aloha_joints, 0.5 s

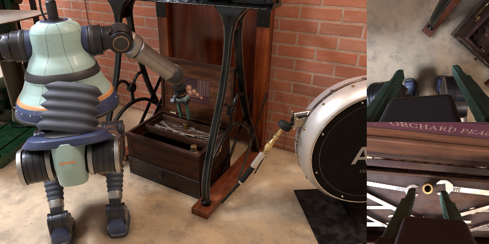R joints 14 48 -24 58 47 -58 39, 391 -537 290, 12 -14 -98, -71 -70 2, 40. L joints 80 5 -87 99 -100 94 -87, 345 -46 571, 0 0 -100, 0 -100 0, 80. Torso joints 8. Camera -1389 -218 1182, 88 -15 -46, -19 -98 -4
[1.394, 0.093, -1.516, 1.729, -1.739, 1.636, -1.515, 1.00, 0.239, 0.834, -0.422, 1.018, 0.829, -1.013, 0.684, 0.50, 0.008]

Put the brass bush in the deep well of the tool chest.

[1.394, 0.093, -1.516, 1.729, -1.739, 1.636, -1.515, 1.00, 0.328, 0.721, -0.447, 0.758, 0.820, -0.892, 0.551, 0.50, 0.008]
